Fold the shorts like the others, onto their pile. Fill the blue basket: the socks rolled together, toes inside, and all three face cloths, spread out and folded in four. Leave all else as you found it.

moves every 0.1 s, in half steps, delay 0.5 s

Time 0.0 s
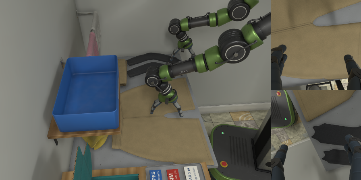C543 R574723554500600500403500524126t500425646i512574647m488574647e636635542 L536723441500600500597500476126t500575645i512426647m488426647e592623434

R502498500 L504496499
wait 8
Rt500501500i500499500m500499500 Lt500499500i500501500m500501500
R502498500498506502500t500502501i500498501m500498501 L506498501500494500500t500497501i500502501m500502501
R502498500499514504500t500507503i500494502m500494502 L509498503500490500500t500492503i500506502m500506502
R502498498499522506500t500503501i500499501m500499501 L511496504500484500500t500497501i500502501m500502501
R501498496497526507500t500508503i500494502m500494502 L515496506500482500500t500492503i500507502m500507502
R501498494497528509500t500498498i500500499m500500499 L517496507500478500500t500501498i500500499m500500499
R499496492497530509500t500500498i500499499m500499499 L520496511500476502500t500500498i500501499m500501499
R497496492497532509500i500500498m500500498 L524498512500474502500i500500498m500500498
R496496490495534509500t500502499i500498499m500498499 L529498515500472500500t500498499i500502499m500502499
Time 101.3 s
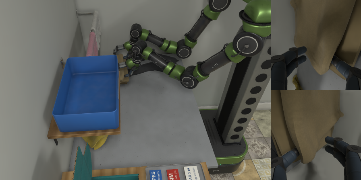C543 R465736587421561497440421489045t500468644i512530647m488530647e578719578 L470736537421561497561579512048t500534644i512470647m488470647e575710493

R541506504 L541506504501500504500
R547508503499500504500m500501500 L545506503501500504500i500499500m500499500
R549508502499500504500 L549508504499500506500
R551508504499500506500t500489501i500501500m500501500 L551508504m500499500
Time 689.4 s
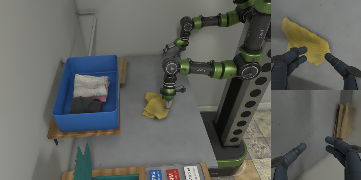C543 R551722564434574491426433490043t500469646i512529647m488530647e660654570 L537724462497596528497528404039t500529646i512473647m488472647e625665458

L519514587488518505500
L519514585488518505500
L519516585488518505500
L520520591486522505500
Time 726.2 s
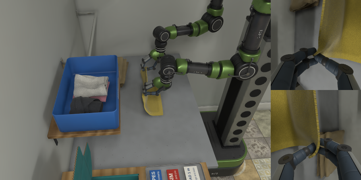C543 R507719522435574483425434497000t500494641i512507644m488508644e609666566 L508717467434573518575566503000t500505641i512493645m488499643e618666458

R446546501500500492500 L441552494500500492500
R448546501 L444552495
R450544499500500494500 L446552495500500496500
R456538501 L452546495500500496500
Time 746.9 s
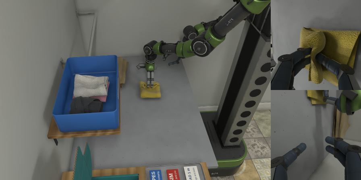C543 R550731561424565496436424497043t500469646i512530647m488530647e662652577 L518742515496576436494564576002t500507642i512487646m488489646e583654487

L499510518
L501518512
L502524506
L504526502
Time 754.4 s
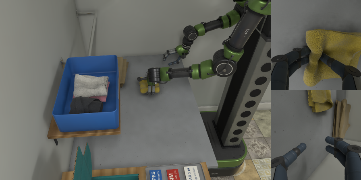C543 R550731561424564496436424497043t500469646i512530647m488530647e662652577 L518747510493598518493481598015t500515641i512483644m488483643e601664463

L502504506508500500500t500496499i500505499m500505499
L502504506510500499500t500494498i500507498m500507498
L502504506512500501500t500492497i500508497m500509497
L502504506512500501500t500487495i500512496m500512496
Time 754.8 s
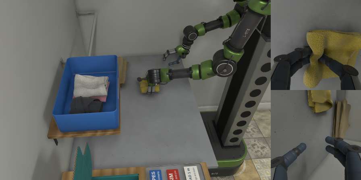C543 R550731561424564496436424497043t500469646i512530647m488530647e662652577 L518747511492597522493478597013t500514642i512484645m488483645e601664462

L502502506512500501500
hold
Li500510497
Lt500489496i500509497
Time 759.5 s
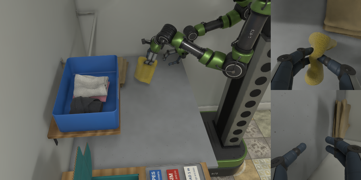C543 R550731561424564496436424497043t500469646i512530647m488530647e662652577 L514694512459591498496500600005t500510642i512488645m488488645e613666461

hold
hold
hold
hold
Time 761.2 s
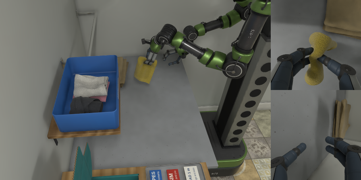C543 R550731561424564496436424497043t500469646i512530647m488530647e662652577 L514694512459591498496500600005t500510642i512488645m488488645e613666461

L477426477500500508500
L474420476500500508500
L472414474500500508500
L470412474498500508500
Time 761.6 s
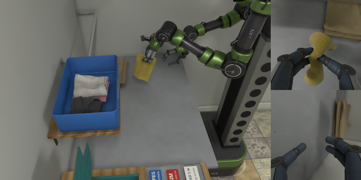C543 R550731561424564496436424497043t500469646i512530647m488530647e662652577 L511687510456590498496500600005t500510642i512488645m488488645e611665461

L470410472498500506500
L468408470498500506500
L468408470500500506500
L466408468500500508500
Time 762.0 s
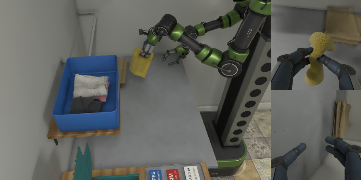C543 R550731561424564496436424497043t500469646i512530647m488530647e662652577 L507675506452588498496500600005t500510642i512488645m488488645e605665463

L468412470500500508500
L468416468498500506500
L468420470498500506500
L468420468
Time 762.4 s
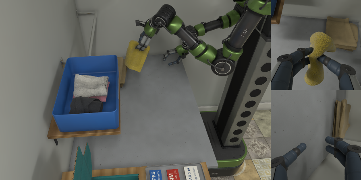C543 R550731561424564496436424497043t500469646i512530647m488530647e662652577 L501660502449586498496500600005t500510642i512488645m488488645e596663465

L466422468500500504500
L464422466
L464424468
L464424466
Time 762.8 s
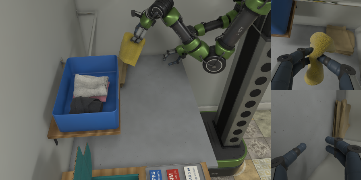C543 R550731561424564496436424497043t500469646i512530647m488530647e662652577 L496647497446584498496500600005t500510642i512488645m488488645e585659466

L462424466
L460424462
L460426462500500498500
L457426459
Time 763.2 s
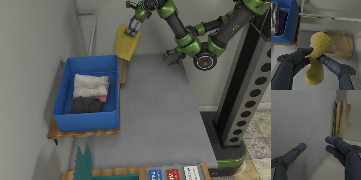C543 R550731561424565496436424497043t500469646i512530647m488530647e662652577 L490634492444583498496500600005t500510642i512488645m488488645e573654466

L447430447
L434434432
L435452428500500498500
L444472429500500496500
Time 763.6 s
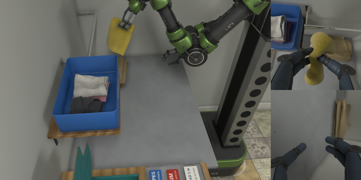C543 R550731561424565496436424497043t500469646i512530647m488530647e662652577 L483622487444583498496500600005t500510642i512488645m488488645e561646464

L454490435500500494500
L458496438500500494500
L458498438500500492500
L458498436500500492500
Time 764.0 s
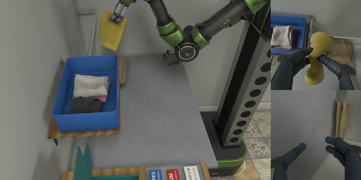C543 R550731561424564496436424497043t500469646i512530647m488530647e662652577 L474611478445584498496500600005t500510642i512488645m488488645e550636459

L460500434501500490500
L460500434501500490500
L460502432501500488500
L462506434501500486500
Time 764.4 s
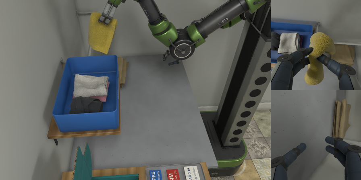C543 R550731561424565496436424497043t500469646i512530647m488530647e662652577 L465609467448586498496500600005t500510642i512488645m488488645e545631453

L473518450505500486500
L486532467511500489500
L495552482515500491500
L499564490518500493500
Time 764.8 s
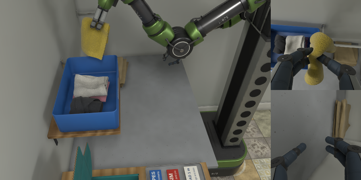C543 R550731561424565496436424497043t500469646i512530647m488530647e662652577 L458610457454589498496500600005t500510642i512488645m488488645e541624447

L502564494518500493500
L502554496516500493500t500483492
L502534498
hold
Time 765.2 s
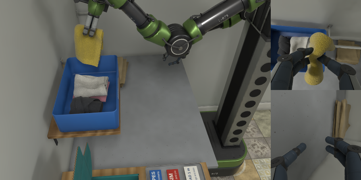C543 R550731561424565496436424497043t500469646i512530647m488530647e662652577 L454613449460592502496497600005t500510642i512488645m488488645e540621442

hold
hold
hold
hold
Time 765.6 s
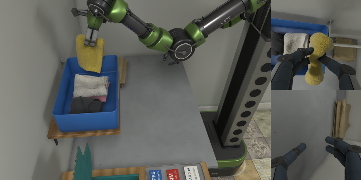C543 R550731561424565496436424497043t500469646i512530647m488530647e662652577 L454623448464593510496488599005t500510642i512488645m488488645e543625440

hold
L504496500
hold
hold
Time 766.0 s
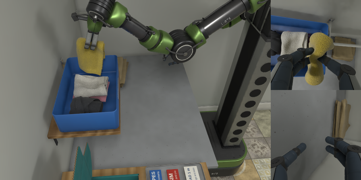C543 R550731561424565496436424497043t500469646i512530647m488530647e662652577 L454625448465593511496486599005t500510642i512488645m488488645e543625440

L502496502
hold
hold
hold
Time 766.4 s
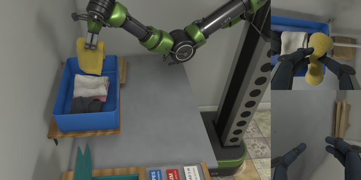C543 R550731561424565496436424497043t500469646i512530647m488530647e662652577 L454625448465593511496486599005t500510642i512488645m488488645e543625440

hold
L504506496502500498500
L503514490504502496500
L503524482505502492500
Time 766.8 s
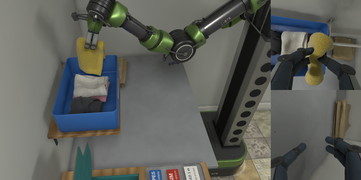C543 R550731561424565496436424497043t500469646i512530647m488530647e662652577 L454624448465593511496486599005t500510642i512488645m488488645e543625440

L503530476507502492500
L502530472505500492500
L502530468504500492500
L502528466
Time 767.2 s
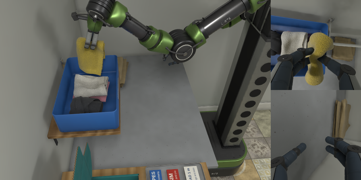C543 R550731561424565496436424497043t500469646i512530647m488530647e662652577 L454625448465593512496486599005t500510642i512488645m488488645e543625440

L502526464500502494500
L502526462500502494500m500514494
L502526462500502494500
L502528464498500494500
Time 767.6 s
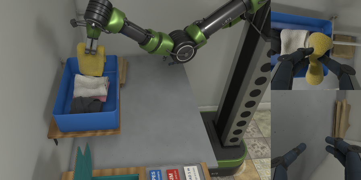C543 R550731561424565496436424497043t500469646i512530647m488530647e662652577 L454630444470594515496483598005t500510642i512488645m488488645e543624437

L500530464496500496500
L500530464492500496500
L500532466492500496500
L500532468492500495500
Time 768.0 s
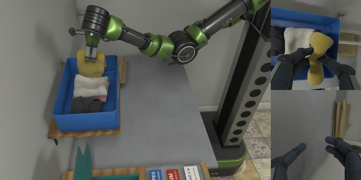C543 R550731561424564496436424497043t500469646i512530647m488530647e662652577 L454634438474595516496483598005t500510642i512488645m488488645e543623434

L500534470492500495500
L500538468490500497500
L500542470490500497500
L502540472490500497500i500515494m500515494
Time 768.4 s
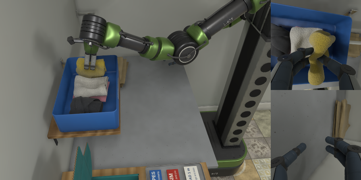C543 R550731561424565496436424497043t500469646i512530647m488530647e662652577 L453640432476596513496485599005t500510642i512488645m488488645e543622432

L503534478492500496500
L501522486
L502510494
L502502498498500500500
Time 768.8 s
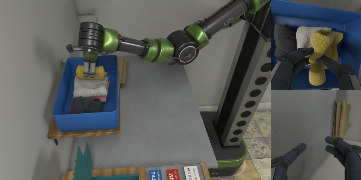C543 R550731561424565496436424497043t500469646i512530647m488530647e662652577 L453646426479597509496490599005t500510642i512488645m488488645e543621431

hold
hold
hold
L502500502
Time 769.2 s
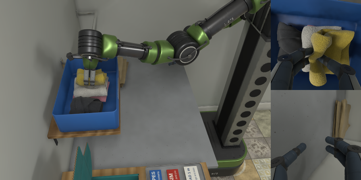C543 R550731561424565496436424497043t500469646i512530647m488530647e662652577 L453651423480598505496494600005t500510642i512488645m488488645e543621431

L502504500
L502508498
L502508496
L502506496t500484492i500514494m500514494
hold
Lt500489495i500510496m500510496
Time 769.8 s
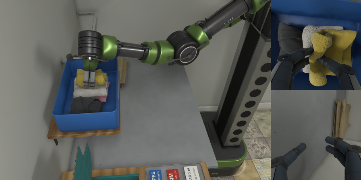C543 R550731561424565496436424497043t500469646i512530647m488530647e662652577 L453652423480598504496495600005t500510642i512488645m488488645e543621431

Lt500501501i500501500m500501500
L502496500t500508503i500495501m500495501
Lt500509503i500494501m500494501
Lt500509502i500494501m500494501
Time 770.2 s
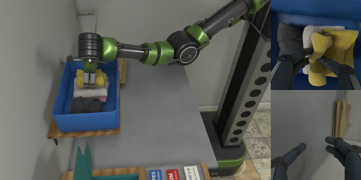C543 R550731561424565496436424497043t500469646i512530647m488530647e662652577 L453653422480598504496495600005t500510642i512488645m488488645e543621431

Lt500506501
Lt500502500i500499500m500499500
Lt500502500i500497500m500497500
hold
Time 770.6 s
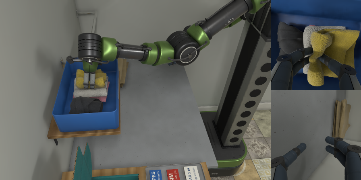C543 R550731561424565496436424497043t500469646i512530647m488530647e662652577 L453653422480598504496495600015t500516645i512484646m488484646e543621430

hold
hold
Lt500504500i500497500m500497500
L502496500m500497500
hold
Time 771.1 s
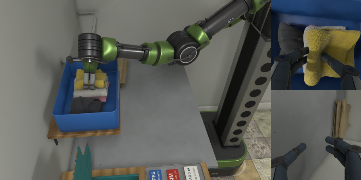C543 R550731561424565496436424497043t500469646i512530647m488530647e662652577 L453653421480598504496495600025t500522646i512480647m488480647e543621430

hold
Lt500503500i500497500m500497500
L504496502t500504500i500496500m500496500
Lt500503500
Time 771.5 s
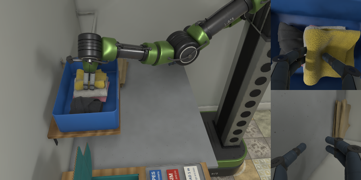C543 R550731561424565496436424497043t500469646i512530647m488530647e662652577 L453653421480598504496495600032t500525646i512476647m488476647e543621430

L504494500t500505500i500494500m500494500
L502494500t500503500i500497500m500497500
L502488498498500502500t500504500i500495500m500495500
L504482498496500502500
L504470498494500504500t500503500i500496500m500496500
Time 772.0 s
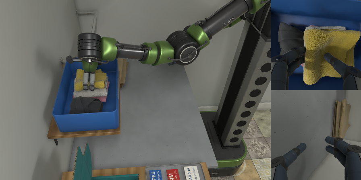C543 R550731561424565496436424497043t500469646i512530647m488530647e662652577 L453653421480598504496495600039t500529646i512473647m488473647e543621430

L504460498494500506500t500503500
L504450500492500506500t500503500i500497500m500497500
L506446500492500506500
L506438508495500508500
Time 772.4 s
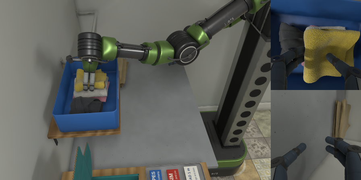C543 R550731561424565496436424497043t500469646i512530647m488530647e662652577 L453652421480598504496495600048t500533646i512468647m488468647e543621430

L509432515497500510500
L510426529499500512500
L510424537499500514500
L510432537501500512500
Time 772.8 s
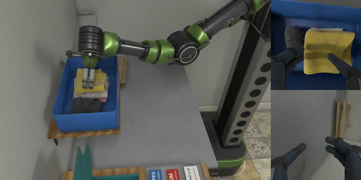C543 R550731561424565496436424497043t500469646i512530647m488530647e662652577 L453646420477597500496499600054t500536646i512465647m488465647e543621431

L508446532501500512500
L505466522
hold
hold
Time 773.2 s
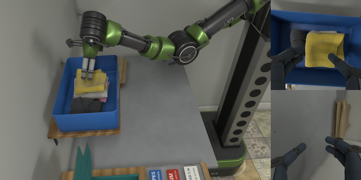C543 R550731561424565496436424497043t500469646i512530647m488530647e662652577 L454635423471596498496500600056t500537646i512464647m488464647e543621432

hold
hold
Rt500497500i500503500m500503500 L513494509498500508500t500501500i500499500m500499500
Rt500496500i500504500m500504500 L525488520499500518500t500502500i500498500m500498500
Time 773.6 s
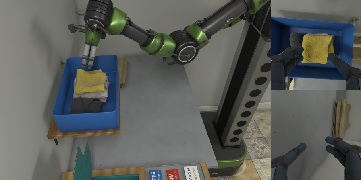C543 R550731561424565496436424497043t500469646i512530647m488530647e662652577 L454627428466594499496500600056t500537646i512464647m488464647e543622433

Rt500496500i500504500m500504500 L544480537498500528500
Rt500497500i500503500m500503500 L559474550498500536500t500503500i500497500m500498500
Rt500496500i500504500m500504500 L572474556498500540500
Rt500496500i500504500m500504500 L575480553498502540500m500498500
L565488542494504532500
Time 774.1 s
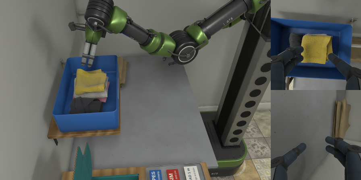C543 R550731561424565496436424497046t500468646i512531647m488531647e662652577 L455626428464593498496500600056t500537646i512464647m488464647e544624434

Rt500497500i500503500m500503500 L552496531487508523500t500501500
L539502522483510515500i500499500
Rt500497500i500503500m500503500 L535504518481512511500t500501500m500499500
Rt500498500 L535506516481512511500t500501500
